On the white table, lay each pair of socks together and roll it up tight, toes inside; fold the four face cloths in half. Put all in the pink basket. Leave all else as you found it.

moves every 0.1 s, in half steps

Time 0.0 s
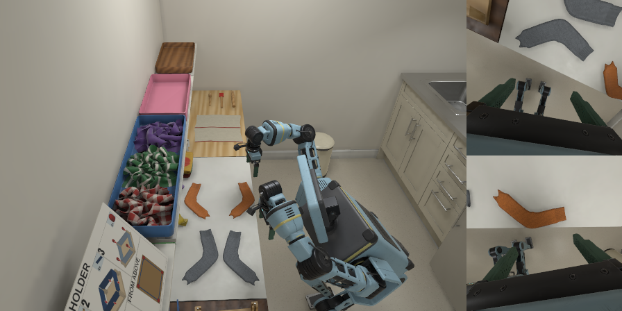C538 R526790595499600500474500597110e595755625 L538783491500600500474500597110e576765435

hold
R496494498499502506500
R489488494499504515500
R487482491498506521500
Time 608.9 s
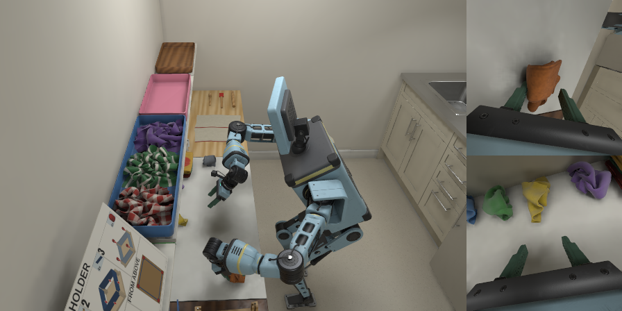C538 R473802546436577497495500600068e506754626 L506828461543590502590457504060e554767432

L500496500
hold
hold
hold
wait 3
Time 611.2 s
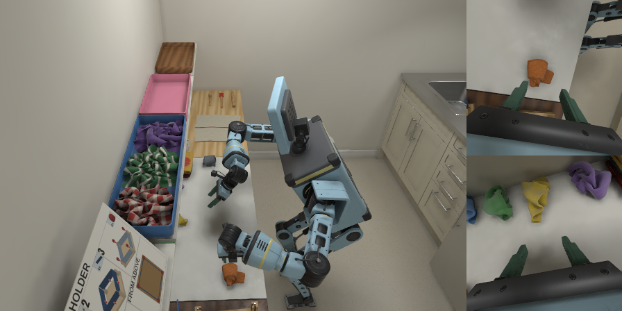C538 R473802546436577497495500600068e506754626 L504796459506597523600493503060e572759425

L505458496515496510500
L505460496515498510497
L503468495511500508500
L502478496509498505497
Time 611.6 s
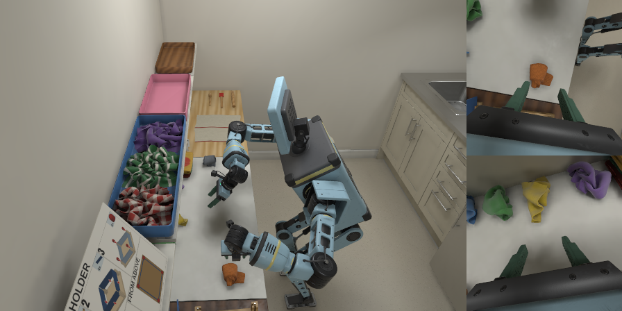C538 R473802546436577497495500600068e506754626 L505788458499595532600499504054e577759424

hold
L500498500502500501497
L500500500
hold
R498500499
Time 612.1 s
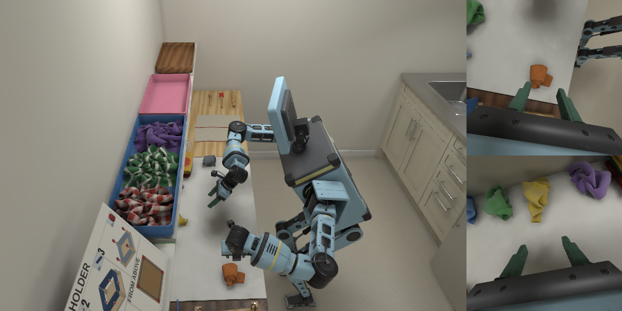C538 R473802546436577497495500600068e506754626 L505787458498594534600500504051e578759423

R488506501499496502500
R478512499499492502500
R463520501500490500500
R455524499498486499500
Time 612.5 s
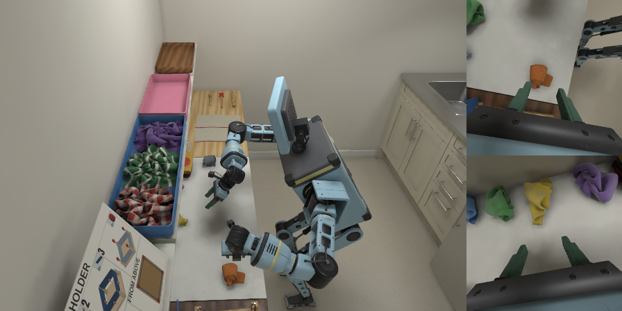C538 R468805546436577494490500599068e506756627 L505787458499594534600500504051e578759423

R451526499498484499500
R450526500499486502500
R453526500499486502500
R454526498499484502500e500514509
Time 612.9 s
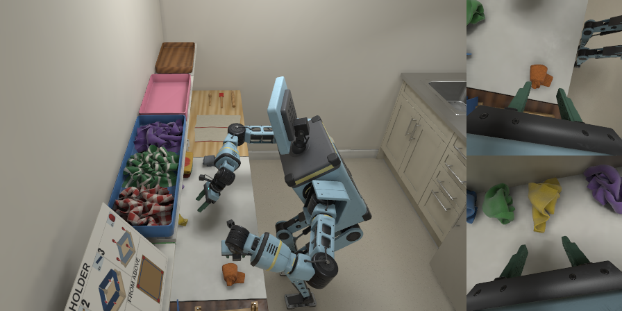C538 R458810546437577486479500598068e506761630 L505787458499594534600500504051e578759423

R452526497500484500500e501512507
R451526499500484500500e500516500 Le502494501
R454528498497486501500e500520500
R457530495497488501500
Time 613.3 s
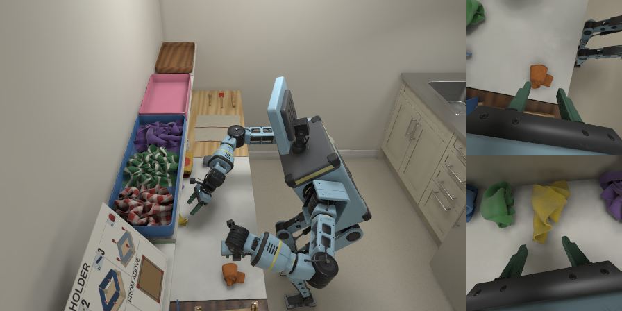C538 R447816545439576479468501595068e506764630 L505787458498594534600500504051e578758423

R461536493
R462536491
R464540490
R467540489
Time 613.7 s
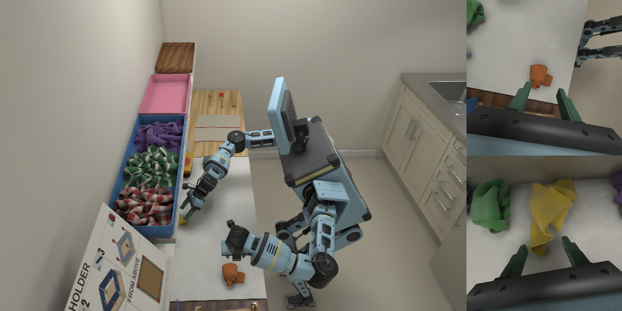C538 R439824543440577477465501594068e506770625 L505787458499594534600500504051e578758423

R475532491
R482522495
hold
hold
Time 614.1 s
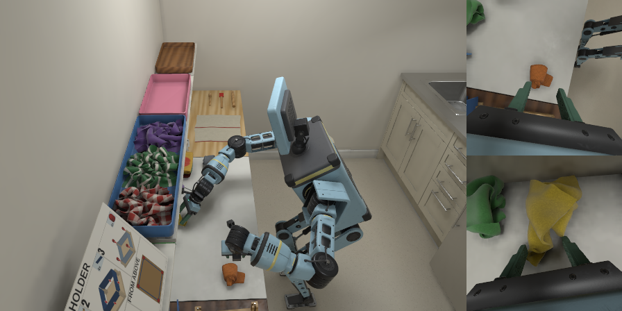C538 R435829542440576477465501594068e507774620 L505787458499594534600500504051e578758423

R500500500
hold
R500500500500500500497
R500500500500500500496
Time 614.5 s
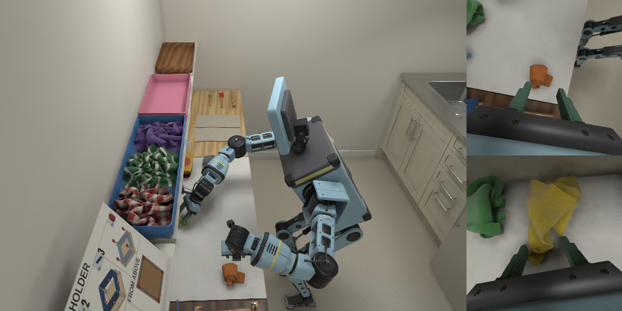C538 R435829542440576477465501594064e507774620 L505787458499594534600500504051e578758423

hold
R500500500500500500497
hold
R500500500502500501497
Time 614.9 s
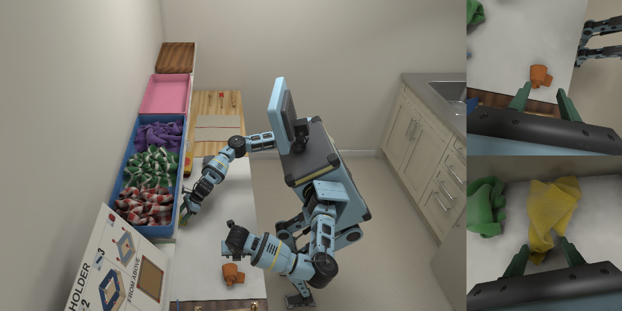C538 R435829542440576477465501594059e507774620 L505787458499594534600500504051e578758423

hold
R500500500500500500500
R499500502500500500497
hold
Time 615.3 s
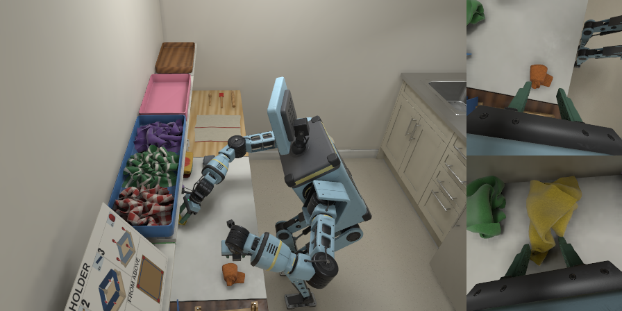C538 R435829542440576477465500594056e507774620 L505787458499594534600500504051e578758423

R500502500500500500497
hold
R500500500500500500497
hold
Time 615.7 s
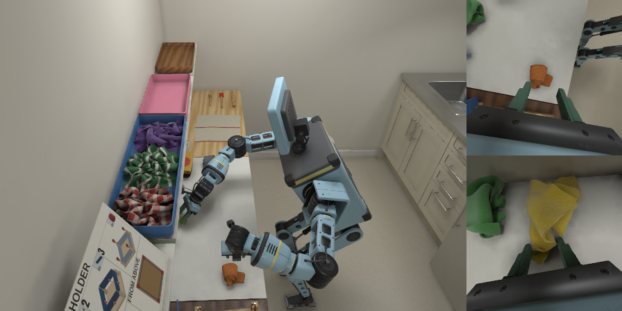C538 R435829542440576477465500594050e507774620 L505787458499594534600500504051e578758423

R500500500500500500497
hold
R500500500500500500497
hold
